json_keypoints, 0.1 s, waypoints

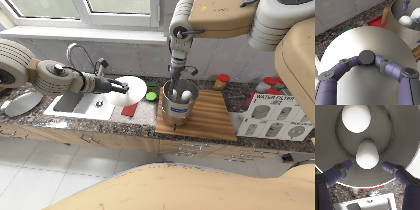R 468 -139 306, 0 0 -100, -86 51 0, 50, tips 0 -33 145, 0 33 146. L 447 101 371, 51 -54 -67, -72 -69 0, 20, tips 0 17 145, 0 -19 145. Base. Head -7 54. Camera 89 -7 707, 58 -7 -82, -12 -99 0
{"right": {"points": [467.5, -139.1, 426.5, 497.6, -157.1, 306.5, 437.6, -121.6, 306.4], "thumb": [0.0, -33.2, 145.2], "index": [0.0, 33.2, 145.7]}, "left": {"points": [385.0, 165.8, 451.0, 432.4, 87.7, 370.7, 461.1, 115.0, 370.8], "thumb": [0.0, 17.5, 144.9], "index": [0.0, -18.8, 145.1]}, "base": [0.0, 0.0, 0.000], "head": [-0.120, 0.949]}

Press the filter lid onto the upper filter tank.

{"right": {"points": [449.8, -181.2, 459.5, 490.0, -206.2, 339.7, 410.5, -157.1, 339.2], "thumb": [0.0, -45.4, 146.1], "index": [0.0, 44.5, 146.7]}, "left": {"points": [384.8, 165.0, 451.5, 437.4, 92.1, 371.0, 455.9, 109.9, 371.0], "thumb": [0.0, -11.2, 129.2], "index": [0.0, 21.5, 121.9]}, "base": [-0.1, 0.0, 0.000], "head": [-0.111, 0.940]}
